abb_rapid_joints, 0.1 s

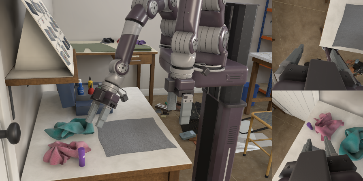R joints -42 42 45 63 30 -6 -26, 485 181 124, 46 35 -81, 60 -80 0, 44. L joints 43 23 2 145 0 9 -42, 237 356 221, 0 0 -100, 1 -100 0, 94. Torso joints 789. Base. Camera 553 1064 574, -23 -91 -35, -97 23 3
T_ROB_R: MoveAbsJ [-42.2,42.2,44.9,62.7,30.0,-6.1,-25.9], vmax, fine, tool0;
T_ROB_R: g_MoveTo 43.6;
T_ROB_L: MoveAbsJ [43.3,23.2,1.9,145.3,-0.4,9.3,-42.3], vmax, fine, tool0;
T_ROB_L: g_MoveTo 94.0;
Set_torso [788.7];
Set_base [0.0,0.0,0.0];

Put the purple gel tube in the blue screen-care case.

T_ROB_R: MoveAbsJ [-43.7,52.4,32.5,62.7,35.0,-5.1,-30.8], vmax, fine, tool0;
T_ROB_L: MoveAbsJ [43.3,23.2,1.9,145.3,-0.3,9.3,-42.5], vmax, fine, tool0;
